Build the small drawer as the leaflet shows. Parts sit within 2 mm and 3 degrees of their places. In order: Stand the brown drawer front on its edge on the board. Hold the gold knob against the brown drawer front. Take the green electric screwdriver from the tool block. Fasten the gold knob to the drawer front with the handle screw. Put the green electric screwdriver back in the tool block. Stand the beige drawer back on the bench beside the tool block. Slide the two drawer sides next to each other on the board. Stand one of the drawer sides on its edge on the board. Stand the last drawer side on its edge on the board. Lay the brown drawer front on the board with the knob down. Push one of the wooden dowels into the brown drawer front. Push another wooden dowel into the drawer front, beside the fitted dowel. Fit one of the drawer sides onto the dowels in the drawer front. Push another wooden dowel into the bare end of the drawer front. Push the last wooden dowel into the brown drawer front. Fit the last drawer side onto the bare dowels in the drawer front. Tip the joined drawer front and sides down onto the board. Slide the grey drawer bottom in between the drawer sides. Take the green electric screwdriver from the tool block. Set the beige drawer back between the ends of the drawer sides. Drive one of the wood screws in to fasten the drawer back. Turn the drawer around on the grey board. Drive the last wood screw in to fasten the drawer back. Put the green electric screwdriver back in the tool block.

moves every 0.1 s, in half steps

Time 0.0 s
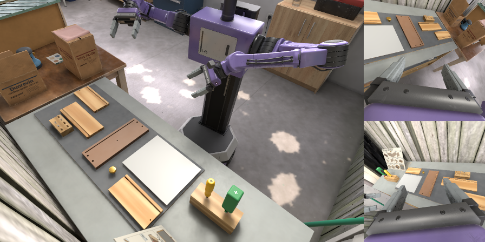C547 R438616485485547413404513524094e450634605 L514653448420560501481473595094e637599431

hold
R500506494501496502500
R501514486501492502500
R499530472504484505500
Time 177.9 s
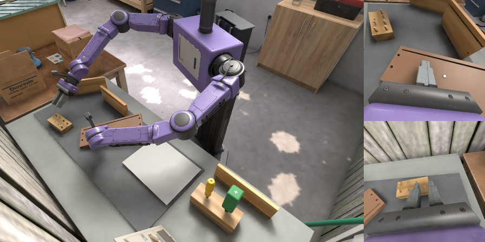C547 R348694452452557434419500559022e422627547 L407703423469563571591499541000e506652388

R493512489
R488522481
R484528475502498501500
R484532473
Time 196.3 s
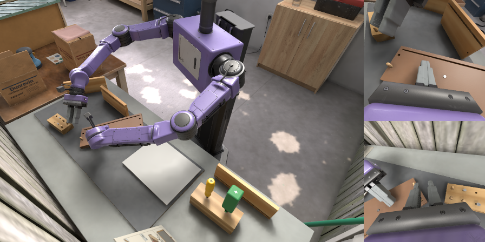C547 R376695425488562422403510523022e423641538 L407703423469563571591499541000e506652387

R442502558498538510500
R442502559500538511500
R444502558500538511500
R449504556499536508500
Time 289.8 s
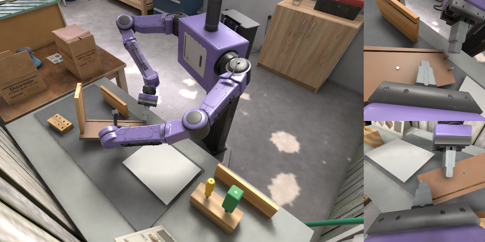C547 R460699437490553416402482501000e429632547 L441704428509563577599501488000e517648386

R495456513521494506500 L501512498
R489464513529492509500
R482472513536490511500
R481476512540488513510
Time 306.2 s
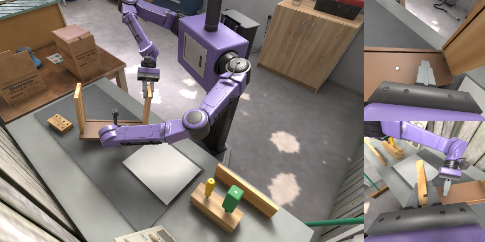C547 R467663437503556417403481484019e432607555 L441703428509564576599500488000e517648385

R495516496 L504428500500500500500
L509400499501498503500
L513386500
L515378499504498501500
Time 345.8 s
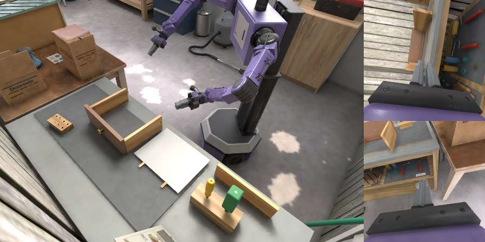C547 R452695581443557441428500569000e538624664 L498709474409505459505600502011e573650439

B508500523
L500500498 B513500540
R496502494 L500502496 B517501554
R498502494 B521501564
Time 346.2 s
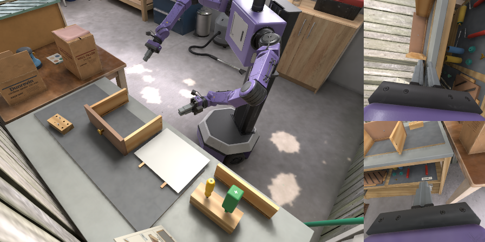C547 R445695559452557434419500559000e523624654 L504709458415505448504600503011e581649434

R500500494 L502502496 B523501569
B524502571
B523502569
B520501561
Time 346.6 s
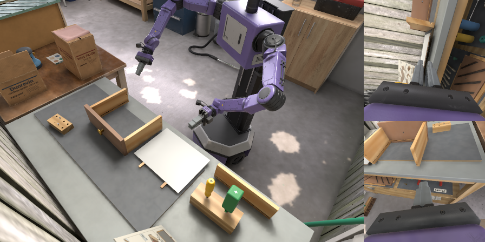C547 R439695521466557425409500542000e496624630 L518710434427506432504600504011e598649427

B516501548
B512501536
R501498504 L501496504 B507500520
R500498506 L499498504
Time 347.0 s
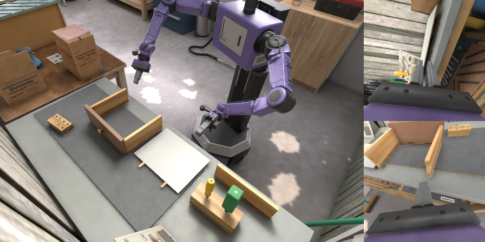C547 R440695504473558423406500533000e484624615 L526710425433506426503600504011e608649425

L497498503
L499498504
hold
hold
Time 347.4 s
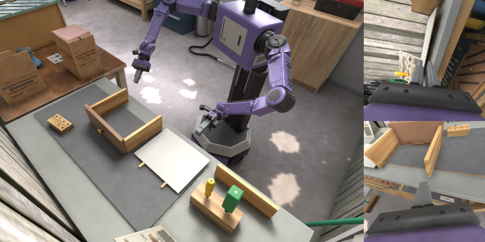C547 R440695505473557423406500534000e484624615 L526709426433505426503600504011e608650425

hold
hold
hold
L494502493
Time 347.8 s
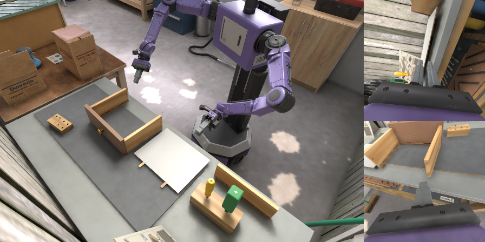C547 R440695505473557423406500534000e484624615 L526709426433505426503600504011e608650425

L485506484
L473508470
L465510463
L463510462
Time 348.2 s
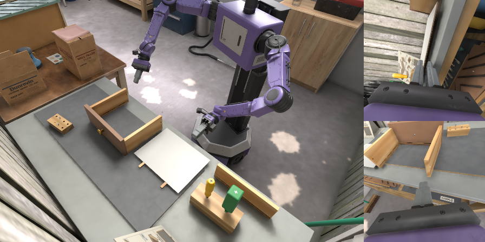C547 R440695505473557423406500534000e484624615 L521711420433505426503600504011e606649425

L468510466
L478506474
L485502484
L492500493
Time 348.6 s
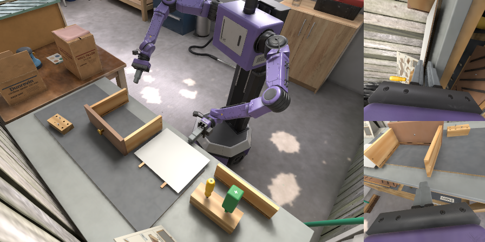C547 R440695505473557423406500534000e484624615 L516712416433505426503600504011e603649425

hold
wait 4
L502502501
hold
hold
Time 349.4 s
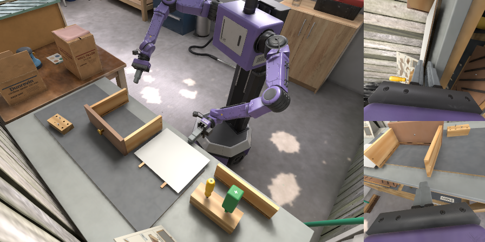C547 R440695505473557423406500534000e484624615 L516712416433505426503600504011e603649426

hold
L497500497
L493500491498500499500
L485498484
L479500477
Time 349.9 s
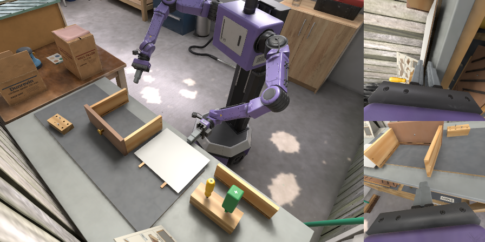C547 R440695505473557423406500534000e484624615 L515712414433505426504600503011e602649426

L475500471499500502500
L475500471
L476500474497502501500
L479500477497502503500
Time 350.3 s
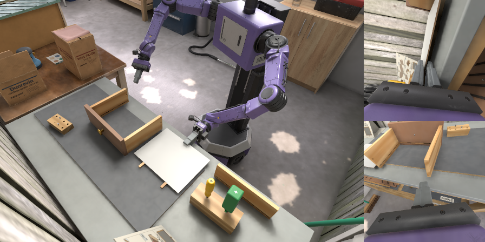C547 R440695505473557423406500534000e484624615 L510712409433503426502600502011e600649426

L484500481
L490500488
L494500493
hold
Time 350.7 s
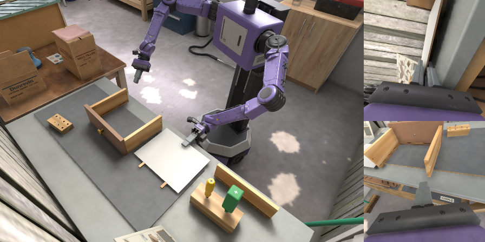C547 R440695505473557423406500534000e484624615 L508712407433502426501600502011e599650427

hold
L500500500500500500489
hold
hold
hold
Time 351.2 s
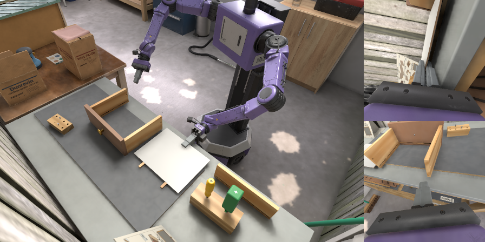C547 R440695505473557423406500534000e484624615 L508712407433502426501600502007e598650427

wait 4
L500494500497500503500
L503488503494500504500
L515484516493500506500e511504498
L530482533493500506500e519504496
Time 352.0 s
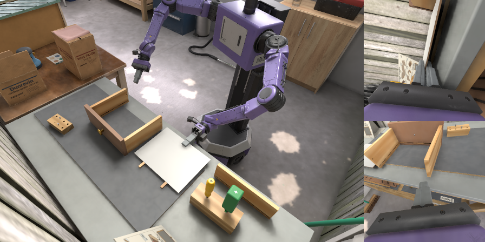C547 R439695505473557423406500534000e484624615 L509711407433499426499600499007e599650426

L551486556e527506496
L568490573
L579494586
L582496589
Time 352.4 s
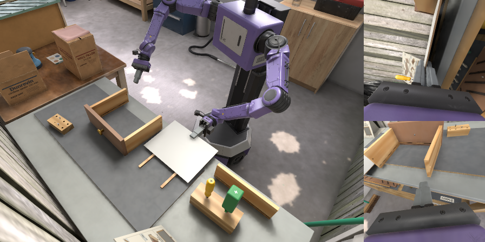C547 R440695505473557423406500533000e484624615 L520709420433497426498600498007e604650426

L583500592
L583500592
L583500592497500501500e528538511
L579500590
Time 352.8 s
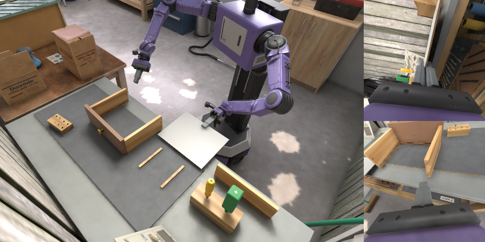C547 R440695505473557423406500533000e484624615 L535709436433497426498600498007e609654426

L562500590
L537500589
L494500590e498570538
L456502588e478574547
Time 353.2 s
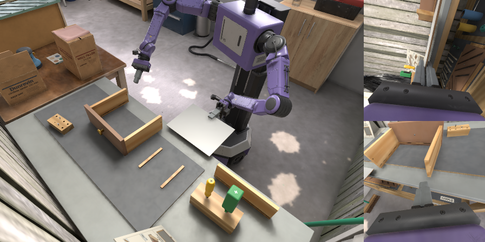C547 R440695505473557423406500533000e484624615 L543709451433497426498600497007e611665431

L427502585499502502500e461574556
L414500585e449568560
L410500585e439558564
L410500585500504500500e429548567
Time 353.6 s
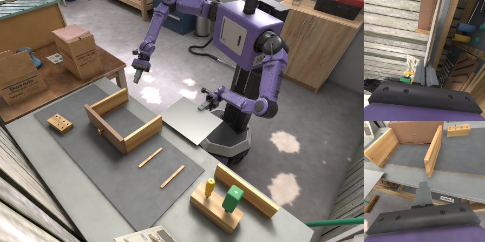C547 R439695505473557423406500534000e484624615 L528709468433496426497600497007e603678442

L408500585
L407502586
L407500586
L407500586
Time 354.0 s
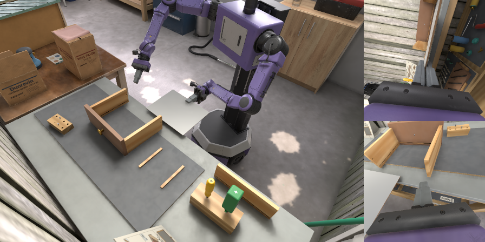C547 R439695505473557423406500534000e484624615 L514710482432496427498600497007e589684456

L408500583500504500500
L411500577
L422502558
L436504538
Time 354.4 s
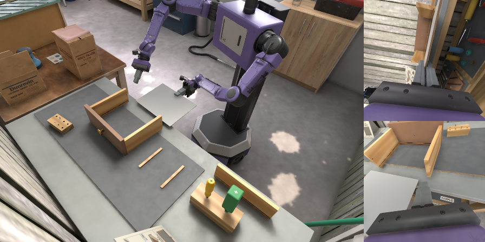C547 R439695505473557423406500534000e484624615 L497710496432497427498600498007e575684470

L456504515
L474504501
hold
L495500496
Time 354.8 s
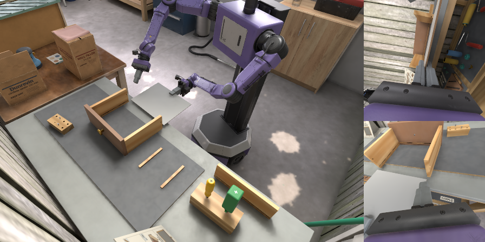C547 R439695505473557423406500534000e484624615 L490711499431497428498600498007e571683474

L498498499497502501500
hold
hold
L499500497499498504500
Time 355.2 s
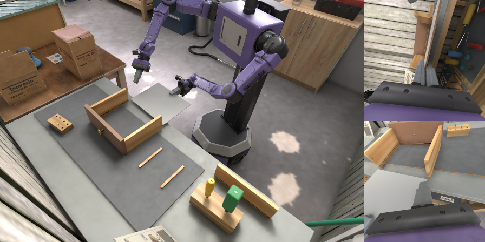C547 R440695505473557423406500534000e484624615 L489711499430496428498600497007e571683474

L497500497497498503500
L493500495496498505500
L493498497496498505500
L493498495
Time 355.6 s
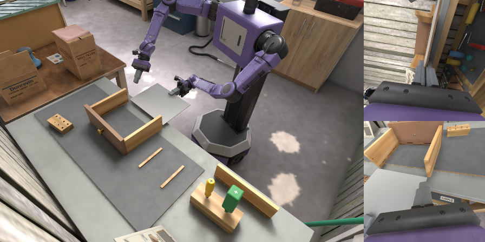C547 R440695505473557423406500534000e484624615 L489711498431494427496600496007e571682475

L495498496497498503500
hold
hold
L500500500
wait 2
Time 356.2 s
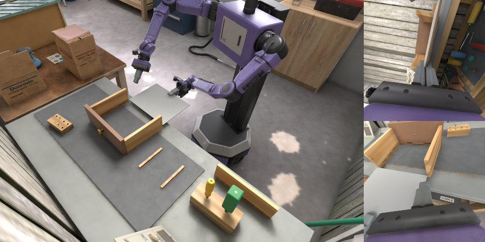C547 R440695505473557423406500534000e484624615 L488711498432492427495600494007e570682476

hold
hold
L498498499
L498498499500500500500
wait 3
L499500497
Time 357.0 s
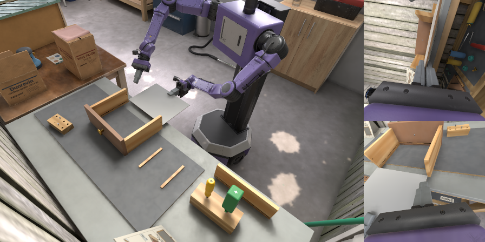C547 R440695505473557423406500534000e484624615 L487711498432493427495600495007e570682476

L495500496
L494498493
L494498493
L494498493
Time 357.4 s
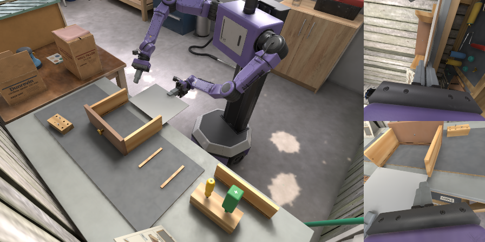C547 R440695505473557423406500534000e484624615 L486711497432493427495600495007e570682475

hold
hold
hold
hold
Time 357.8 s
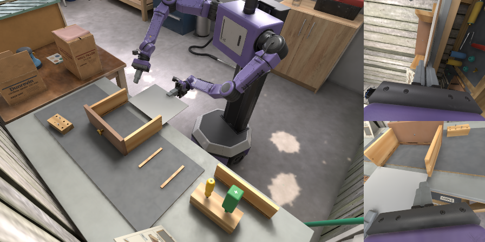C547 R439695505473557423406500534000e484624615 L486711496432493427495600495007e569682475

L499500502
L497500503500498500500
L496498505
L496498505500498500500
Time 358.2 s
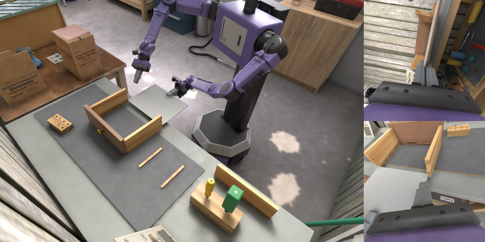C547 R440695505473557423406500534000e484624615 L485711497433493426495600495007e569682477

hold
hold
hold
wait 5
L499498497
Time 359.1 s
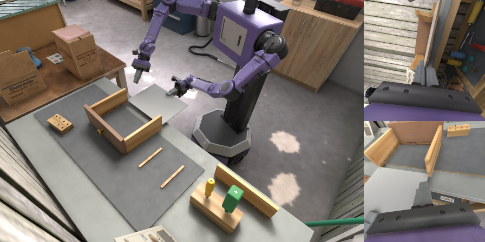C547 R440695505473557423406500534000e484624615 L485711497433493426495600495007e569682477

hold
L499498497497500501500
hold
hold
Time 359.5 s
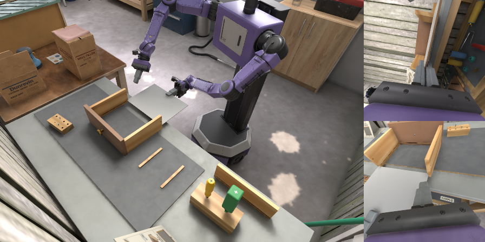C547 R440695505473557423406500534000e484624615 L485711497433492426495600494007e569681477

hold
L498500499
L497500497
L496500494
L496498494
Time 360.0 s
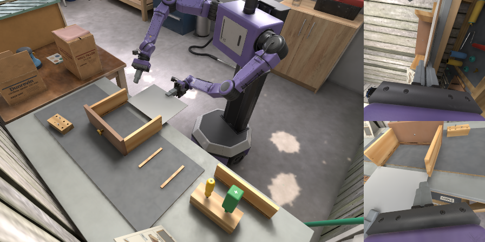C547 R440695505473557423406500534000e484624615 L484711496434492426495600494007e568681477

hold
hold
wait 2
L502500501
L506500500502504501500
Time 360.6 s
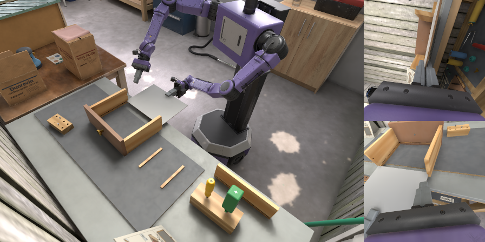C547 R440695505473557423406500534000e484624615 L484711496434492426495600494007e568681477

hold
L506498502500504500500
hold
hold
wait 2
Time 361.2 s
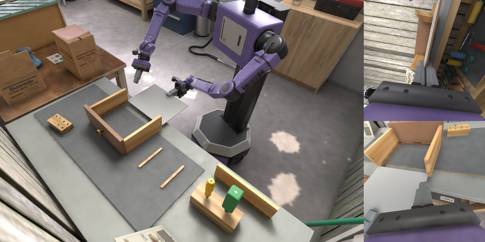C547 R440695505473557423406500534000e484624615 L485711496433493427495600495007e569681476

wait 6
L501498503
hold
hold
hold
hold
L498498499
L497498497
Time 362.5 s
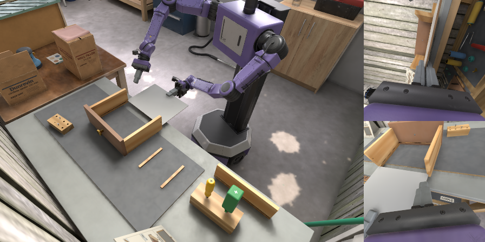C547 R440695505473557423406500534000e484624615 L485711496433493427495600495007e569681476

L494498493
L494498493
L495500496
hold
